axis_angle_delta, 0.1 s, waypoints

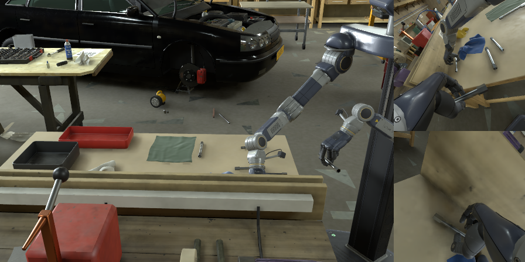R 631 -47 837, 0 0 -100, 53 85 0, 14, tips 17 26 107, 17 68 108, 6 43 74, -10 40 66, -21 39 59. L 337 14 961, 0 -1 -100, -97 25 0, 10, tips 13 -33 124, 24 -57 125, 5 -59 125, -10 -43 56, -22 -41 51. Base. Camera 1506 891 1744, -48 -77 -43, -85 53 -1

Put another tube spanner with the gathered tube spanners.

right position: 0.0 0.0 -0.7; rotation: 0.03 -0.80 0.60 0.3; gripper: 1.5; thumb: 0.1 0.0 0.0; index: -0.1 0.0 -0.1; middle: 0.0 0.0 0.0; ring: 0.0 0.0 -0.1; little: 0.0 0.0 0.0
left position: 0.0 0.0 0.0; rotation: -0.99 -0.10 -0.01 0.2; gripper: 0.0; thumb: 0.4 -3.7 -1.9; index: -0.5 2.3 -1.1; middle: 0.0 1.8 -0.9; ring: 0.0 0.1 0.1; little: 0.1 0.0 0.0
base: 0.0 0.0 0.0
